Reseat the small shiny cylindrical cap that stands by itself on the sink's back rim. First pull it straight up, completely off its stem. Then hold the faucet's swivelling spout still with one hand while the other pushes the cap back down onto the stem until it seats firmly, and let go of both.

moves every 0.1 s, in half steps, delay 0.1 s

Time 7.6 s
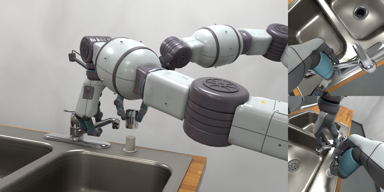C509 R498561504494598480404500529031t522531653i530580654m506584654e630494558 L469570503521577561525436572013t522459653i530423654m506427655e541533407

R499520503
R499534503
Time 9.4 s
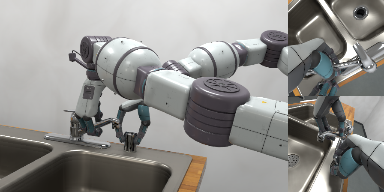C509 R497580504494598479404500528032t523530653i530581654m506584654e627500560 L469570502521577561525436572015t522460653i530423655m506426655e541533407

hold
Rt499500500m500501500 Lt501500500i500499500m500499500
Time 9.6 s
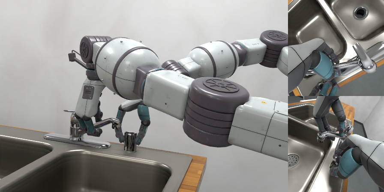C509 R498580504494598480404500529035t523529653i531582654m506586654e627500559 L469570503521577561525436572017t522461653i530421655m506425655e541533407

Rt499500500i500501500m500501500 Lt500501500i500499500m500499500
Rt499496500i500505500m500505500 Lt500505500i500495500m500495500
R499500503t498493499i499511500m500508500 Lt500509500i500490499m500488499
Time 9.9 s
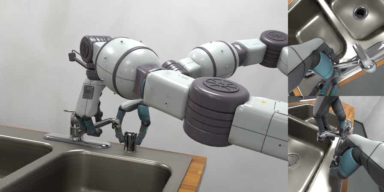C509 R498580504494598480404500529036t523528653i531583654m506586654e627500559 L469570503521577561525436572019t522461653i530420655m506424655e541532407

Rt498489499i499513500m500511500 Lt500511500i500489500m500487499
R500500500t499490500i500512500m500511500 Li500494500
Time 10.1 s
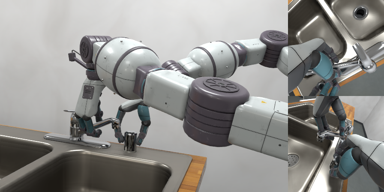C509 R497580505494598480404500529047t522523653i530590654m506592654e627500560 L469570503521577561525436572032t522467653i530414654m506416655e541532407

Rm500506500 Lt499504500i499499500m500497500
hold
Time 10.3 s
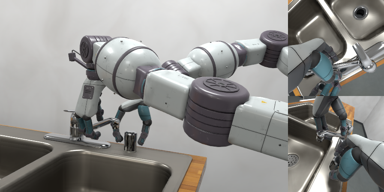C509 R498580505494598480404500529061t521517653i530598654m505599654e627500560 L469570503521577561525436572042t522472653i530410655m506411654e541532407

R500498500t500500501 L499500498i500501500
R500486500t500501500 L492492496
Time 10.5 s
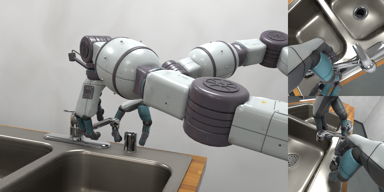C509 R498580504494598480404500529064t521515653i530599654m505600654e627500560 L469570503521577561525436572042t521473653i530411654m506411654e541532407

R501468502 L482480488
R502438503 L470460477
